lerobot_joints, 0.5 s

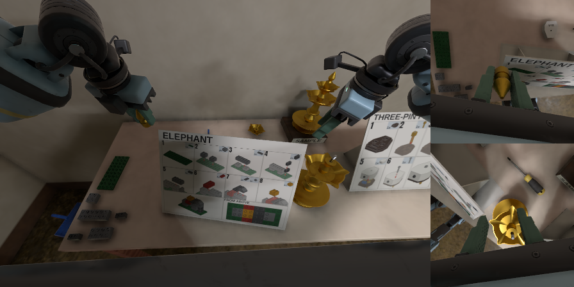R joints 90 60 -50 114 -89 102 -1, 453 -297 306, 15 17 -97, 78 -62 1, 46. L joints 106 39 -66 112 -97 102 52, 484 157 330, 26 -8 -96, -30 -95 0, 25. Torso joints 463. Base. Head -3 49. Camera 156 -4 598, 66 -3 -75, -5 -100 0
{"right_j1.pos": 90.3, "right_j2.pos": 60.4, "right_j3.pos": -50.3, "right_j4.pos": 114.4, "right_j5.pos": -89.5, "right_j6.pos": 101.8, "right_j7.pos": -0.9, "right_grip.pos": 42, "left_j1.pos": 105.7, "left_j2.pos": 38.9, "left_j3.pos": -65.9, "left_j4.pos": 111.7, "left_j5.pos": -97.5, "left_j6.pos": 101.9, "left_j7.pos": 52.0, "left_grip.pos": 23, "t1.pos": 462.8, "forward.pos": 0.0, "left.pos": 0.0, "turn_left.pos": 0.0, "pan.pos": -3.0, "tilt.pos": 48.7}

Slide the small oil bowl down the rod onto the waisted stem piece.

{"right_j1.pos": 92.2, "right_j2.pos": 43.6, "right_j3.pos": -55.3, "right_j4.pos": 109.7, "right_j5.pos": -104.4, "right_j6.pos": 97.6, "right_j7.pos": 25.6, "right_grip.pos": 42, "left_j1.pos": 105.8, "left_j2.pos": 38.9, "left_j3.pos": -65.8, "left_j4.pos": 111.7, "left_j5.pos": -97.4, "left_j6.pos": 101.9, "left_j7.pos": 52.1, "left_grip.pos": 0, "t1.pos": 462.8, "forward.pos": -0.1, "left.pos": -0.1, "turn_left.pos": 0.0, "pan.pos": -3.1, "tilt.pos": 48.6}
